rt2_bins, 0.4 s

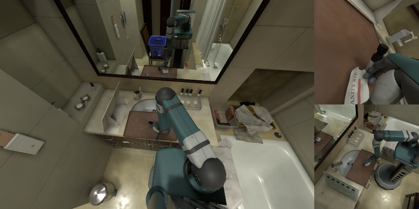R 403 235 799, 16 -11 -98, 67 74 3, 60, tips 13 5 124, 20 80 125, 3 79 125. Base. Head 8 55. Camera 8 181 1755, 57 8 -82, 14 -99 0

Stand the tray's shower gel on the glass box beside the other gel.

0 130 130 128 126 129 127 0 130 116 126 129 143 126 129 145 126 128 128 128 128 128
